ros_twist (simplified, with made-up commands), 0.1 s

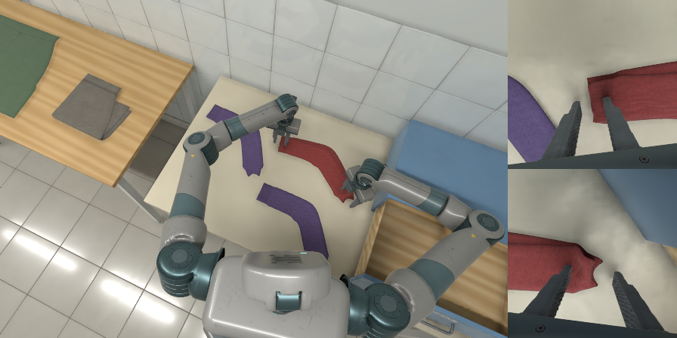R 509 -237 27, 1 1 -100, -85 -52 -1, 66. L 697 74 29, 0 0 -100, -7 -100 0, 36. Base. Camera 17 47 1264, 39 8 -92, 21 -98 0

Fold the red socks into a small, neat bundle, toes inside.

right_twist: {linear: {x: 0.035, y: 0.010, z: 0.072}, angular: {x: 0.20, y: -0.31, z: 0.00}}
right_gripper: {position: 0.066}
left_twist: {linear: {x: 0.004, y: 0.005, z: 0.109}, angular: {x: 0.00, y: 0.00, z: 0.00}}
left_gripper: {position: 0.036}
cmd_vel: {linear: {x: 0.000, y: 0.000}, angular: {z: 0.00}}
